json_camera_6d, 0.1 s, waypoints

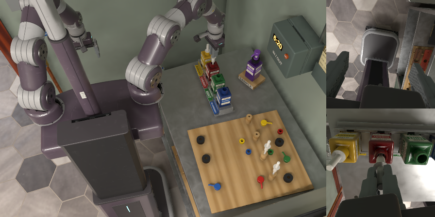R 245 -268 1683, 7 54 84, 46 73 -51, 11. L -348 -240 1589, 8 54 84, 98 -20 4, 94. Base. Camera 1511, -8 -54 -84
{"right": {"position": [0.245, -0.268, 1.683], "rotation": [0.885, -0.421, 0.197, 0.459, 0.726, -0.513], "gripper": 0.011}, "left": {"position": [-0.348, -0.240, 1.589], "rotation": [-0.188, -0.817, 0.546, 0.979, -0.199, 0.039], "gripper": 0.094}, "base": [0.000, 0.000, 0.000]}

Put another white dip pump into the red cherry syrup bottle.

{"right": {"position": [0.246, -0.259, 1.697], "rotation": [0.888, -0.419, 0.189, 0.453, 0.729, -0.514], "gripper": 0.009}, "left": {"position": [-0.349, -0.239, 1.588], "rotation": [-0.188, -0.817, 0.545, 0.979, -0.199, 0.039], "gripper": 0.094}, "base": [0.000, 0.000, 0.000]}
